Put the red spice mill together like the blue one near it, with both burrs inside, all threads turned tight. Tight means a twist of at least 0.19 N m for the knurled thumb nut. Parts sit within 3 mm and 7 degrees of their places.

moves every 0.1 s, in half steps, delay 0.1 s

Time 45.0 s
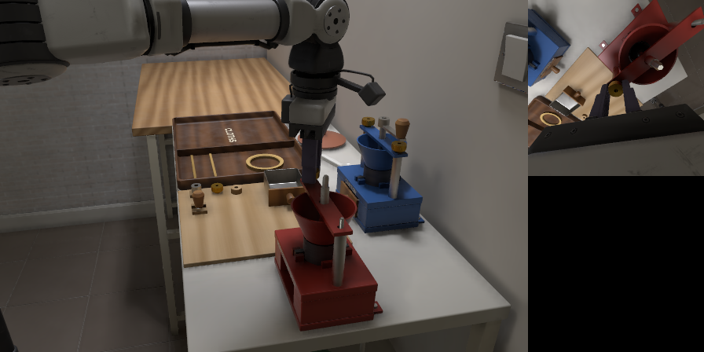C526 R518580410499600500451500413023e439517367

R500498500500612500500e499498502
R500498500498612499500
R500498500500612500500
R500498500500612500500e498498499
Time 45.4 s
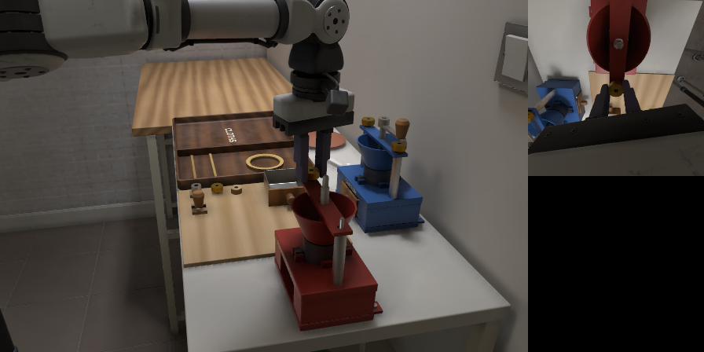C526 R518580410499600500403499474023e439515368

R500498500500612500500e501508496
R500496500500612500500
R500498500500604500510
R500496500500568500500
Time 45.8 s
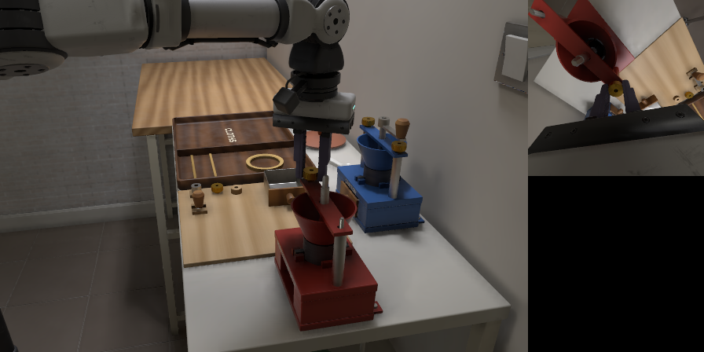C526 R518580410499600500413499549023e439515368

R500496500500528500500
hold
hold
hold
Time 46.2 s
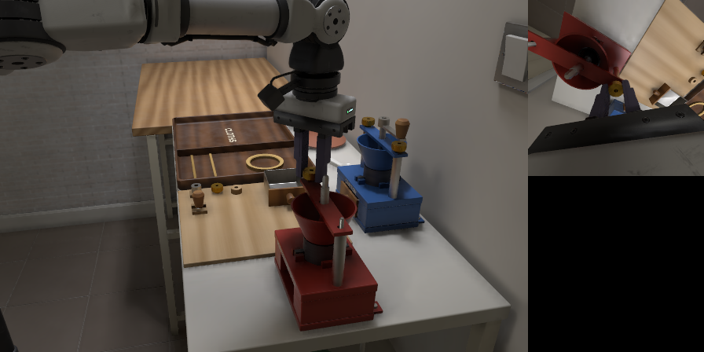C526 R518580410499600500420499560030e439514368

hold
hold
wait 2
R498502499500454500500
R498502499500408500500
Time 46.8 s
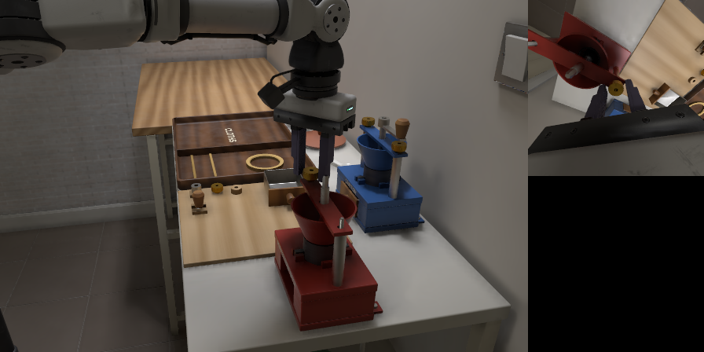C526 R518579410499600500414499550033e439515368

R500502500500386500500
R500500500500384500500
R500500500500382500500
R500502500500384500500
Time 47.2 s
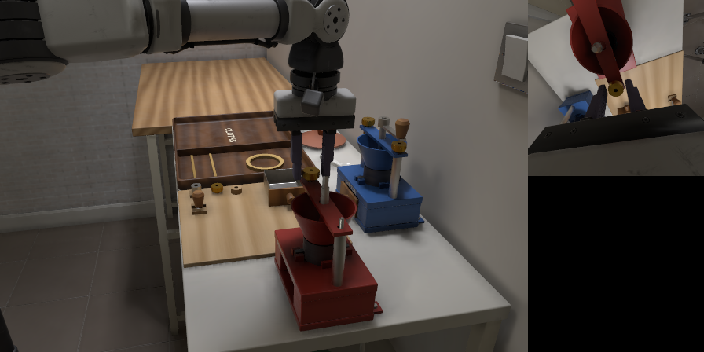C526 R518580410499600500404499471033e439519366

R502500501500384500500
R500500500500384500500
R499500502500384500500
R500502500500384500500
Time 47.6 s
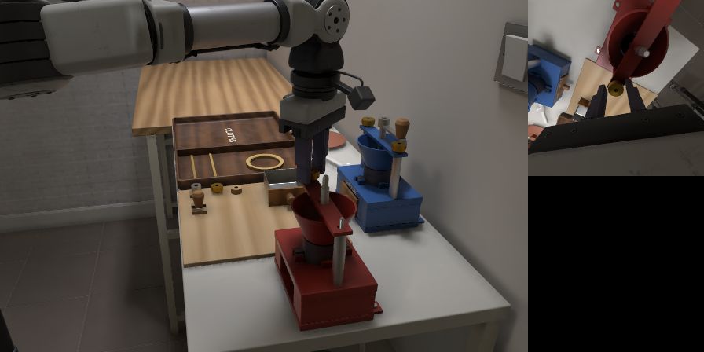C526 R518580410499600500457500410033e440522365

R500502500500384500500
R500500500500384500500
R500500500500384500500
R498500499500384500500
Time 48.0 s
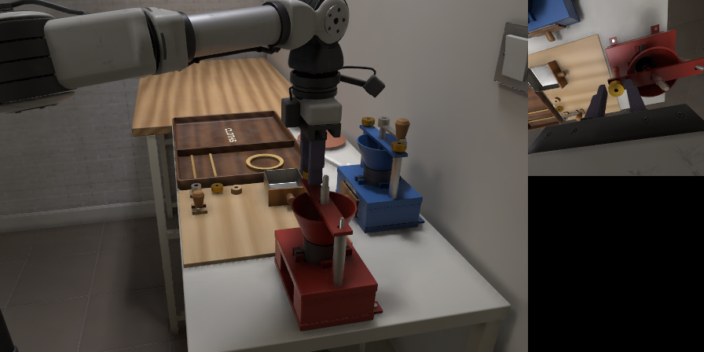C526 R518580410499600500537500407033e440525365

R500500500500384500500
R500500500500384500500
R500502500500384500500
R500502500500382500500
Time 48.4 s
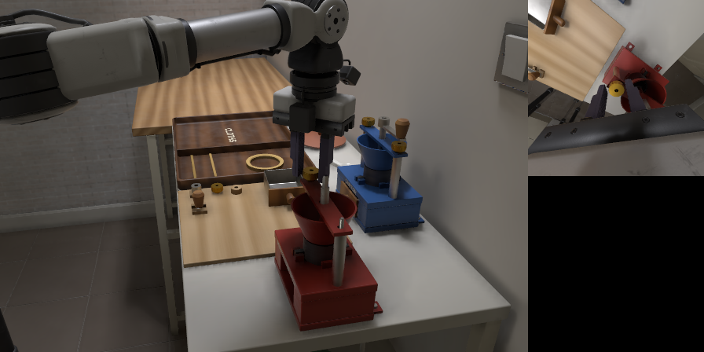C526 R518580410499600500594501465033e441528364

R500500500500382500500
R500500500500384500500
R500500500500384500500
R500500500500384500500
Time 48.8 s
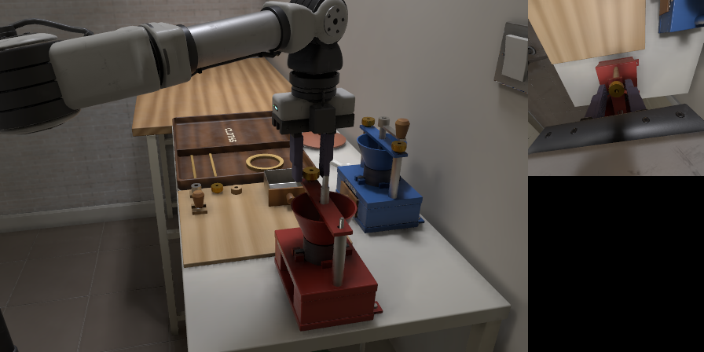C526 R518580410500600500589500546033e441530364

R500500500500384500500
R500500500499384502500
R500500500499384502500
R500502500500392500500
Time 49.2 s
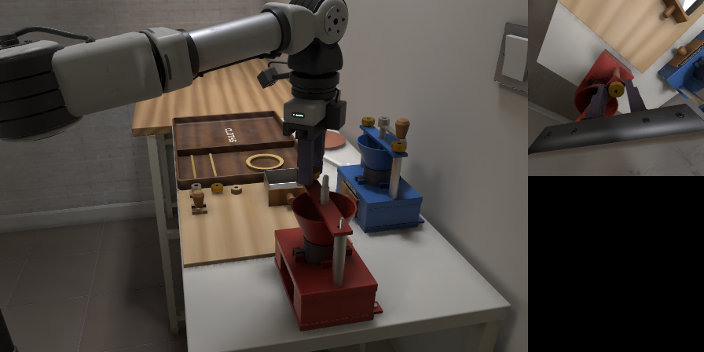C526 R518580410499600500526500597033e441532364

R500502500500430500500
R500500500500472500500
hold
R500500500500500500467
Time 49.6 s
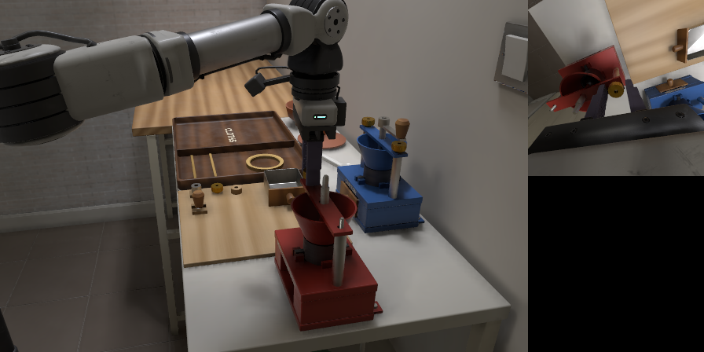C526 R518580410499600500495500600033e441532364

hold
hold
hold
hold
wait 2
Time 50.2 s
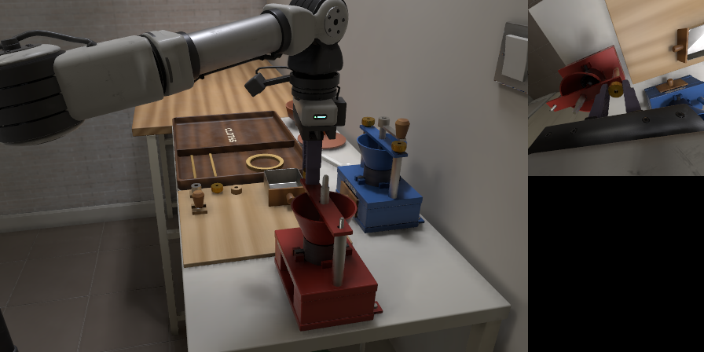C526 R518580410499600500495500600024e441532364

hold
R500500500500544500500
R500500500500590500500
R500500500500612500500
R500500500500612500500
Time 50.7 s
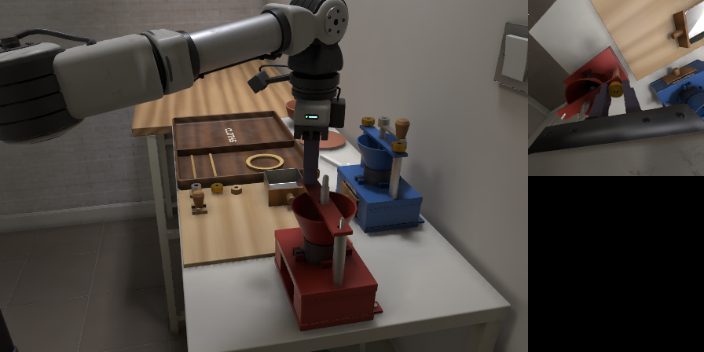C526 R518580410499600500534500594024e441531364

R500500500500612500500e502500501
R500498500500614500500
R500498500500614500500
R498498499500612500500
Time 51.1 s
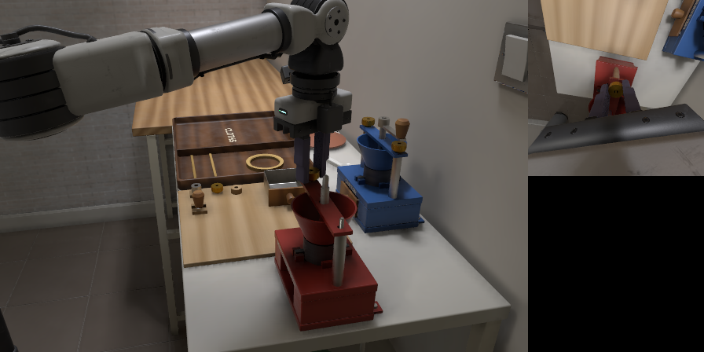C526 R518580410499600500592501540024e441531364

R498498499500612500500
R498498499500614500500
R498498499500614500500
R498498499500612500500
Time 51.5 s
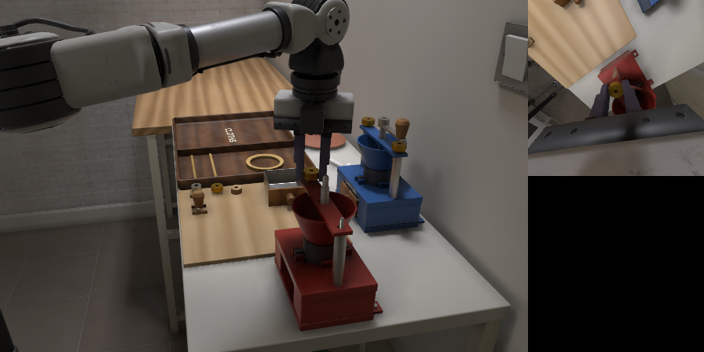C526 R518580410499600500592501462024e441529364

R498498499500612500500
R498498499498614499500
R498498499498614499500
R497498500500612500500
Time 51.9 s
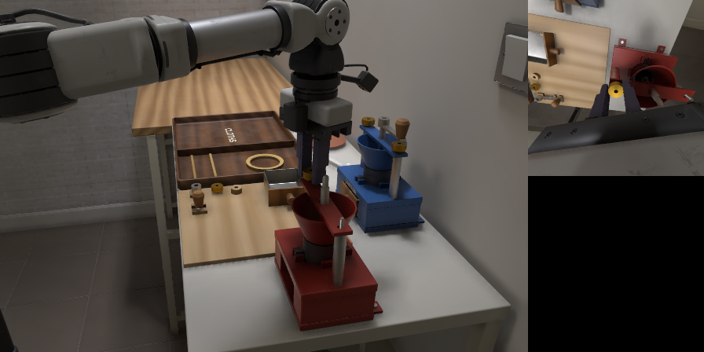C526 R518580410499600500536500407024e440526364

R497498500500612500500
R497498500500612500500
R497498500500614500500
R497498500500614500500
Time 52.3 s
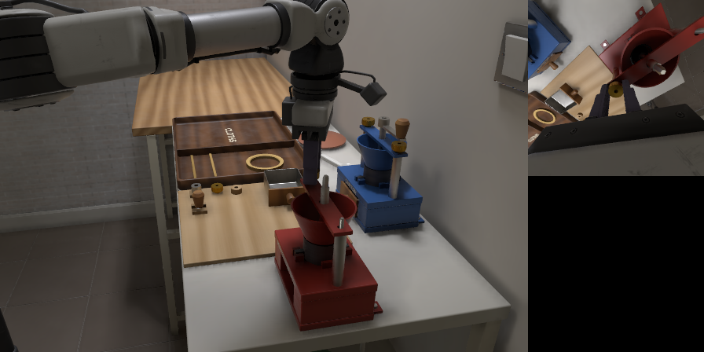C526 R518580410500600500458500409024e440523365

R497496500500612500500
R499496502500612500500
R499496502500612500500
R499496502500614500500
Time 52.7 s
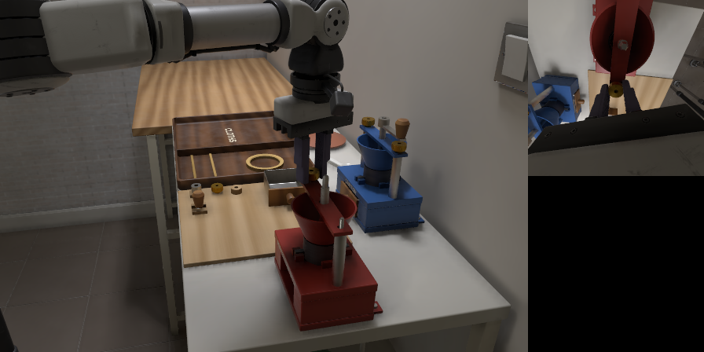C526 R518580410499600500405499467024e439519366

R499496502500614500500
R499496502500606500510
R499496502500568500500
hold
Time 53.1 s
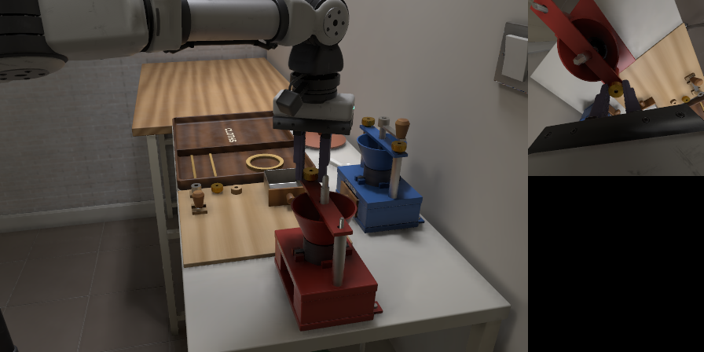C526 R518580410499600500409499542024e439516367

hold
hold
R501500498500500500500
R501502498
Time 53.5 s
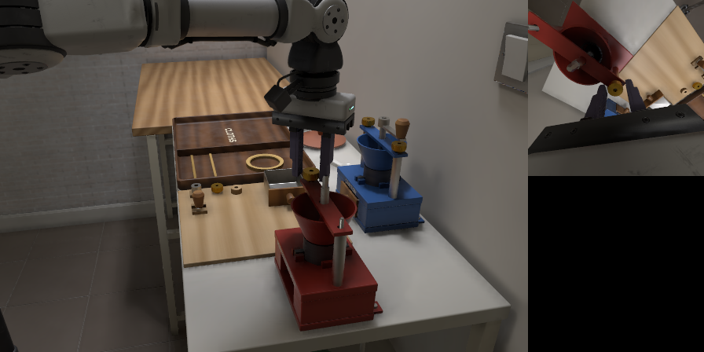C526 R518580410499600500411499546034e439516367

hold
hold
hold
R500500500500456500500
R500500500500410500500
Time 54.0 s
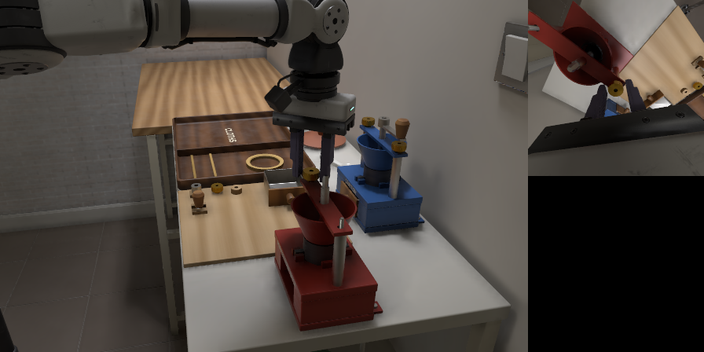C526 R518580410499600500410499544034e439516367

R500500500500388500500
R500500500500388500500
R500500500500388500500
R500500500500386500500
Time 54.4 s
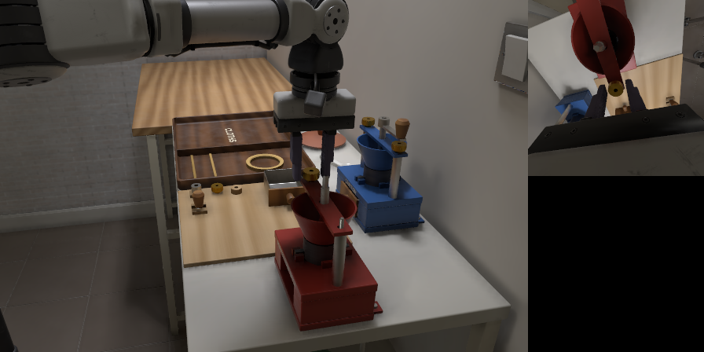C526 R518580410499600500405499468034e439520366

R498502499500386500500
R500502500500388500500
R500500500500388500500
R500500500500386500500
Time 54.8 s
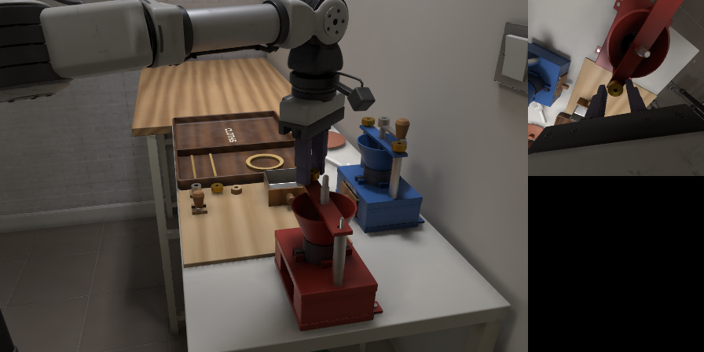C526 R518580410499600500458500409034e440523365

R500500500500386500500
R500500500500388500500
R500500500500388500500
R500500500500388500500
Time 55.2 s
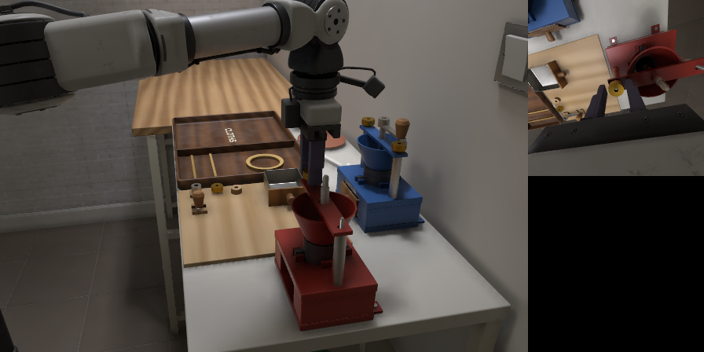C526 R518580410499600500536501407034e440526364

R500500500500386500500
R500502500500386500500
R500500500500388500500
R500500500500388500500
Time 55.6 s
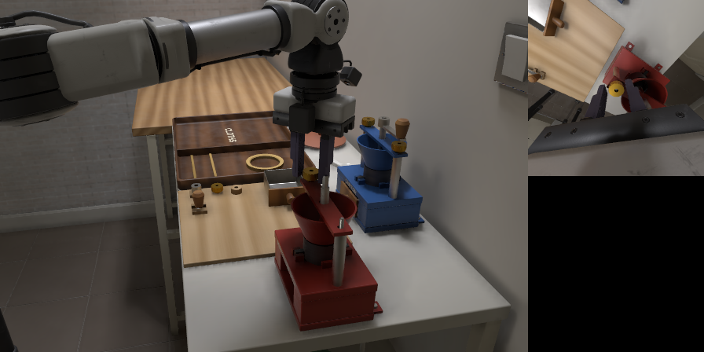C526 R518580410499600500593501462034e441529364

R500500500500386500500
R500500500500386500500
R500500500500388500500
R500500500500388500500
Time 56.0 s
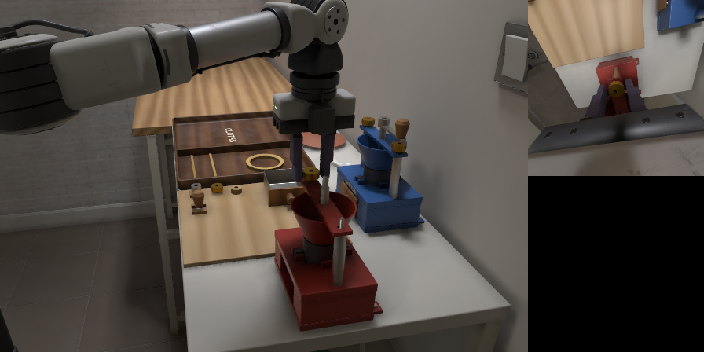C526 R518580410500600500591500541034e441531364

R500500500500386500500
R500500500500386500500
R500500500500388500500
R500500500500396500500
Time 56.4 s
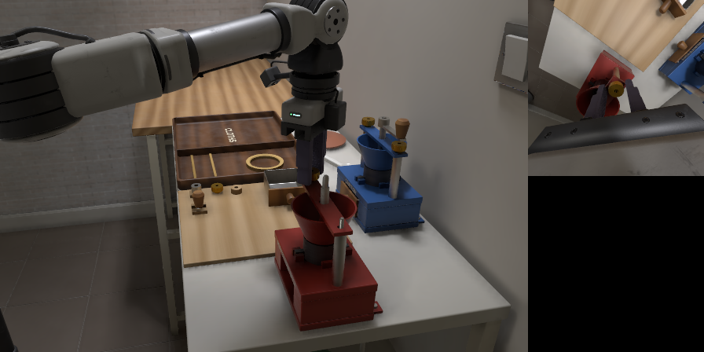C526 R518580410500600500534500594034e441532364

R500500500500432500500
R500500500499472502500
hold
R500500500500500500466
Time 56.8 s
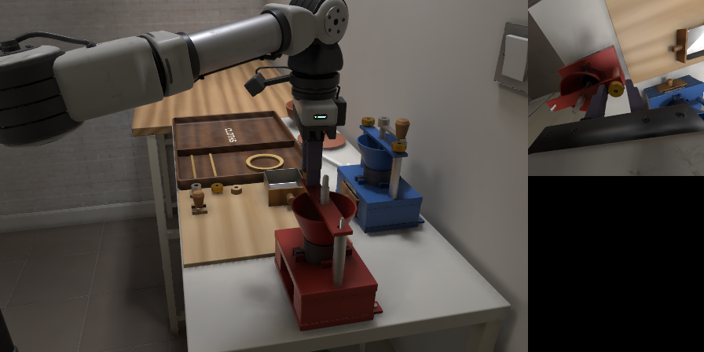C526 R518580410499600500494500600034e442533364

hold
hold
hold
hold
